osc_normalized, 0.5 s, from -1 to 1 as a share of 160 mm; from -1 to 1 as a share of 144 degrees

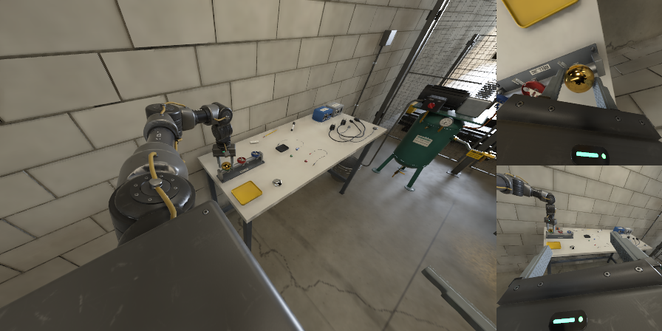R 414 -43 406, 31 95 -7, 88 -26 40, 110. L 392 680 83, 0 0 -100, -83 55 0, 54. Camera 99 69 661, 44 61 -66, 81 -58 0

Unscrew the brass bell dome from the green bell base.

[0.000, 0.001, 0.000, 0.000, 0.000, 0.000, -1.00, -0.002, 0.000, -0.006, 0.000, 0.000, 0.124, 0.14]
